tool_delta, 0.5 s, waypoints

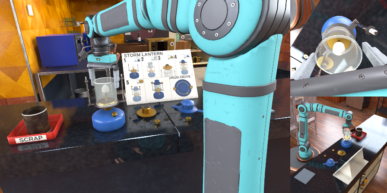R -176 231 756, 0 100 0, -91 0 41, 106. Camera 1224, -1 36 93, 100 3 0

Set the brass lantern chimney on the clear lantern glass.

R491459408500500495488
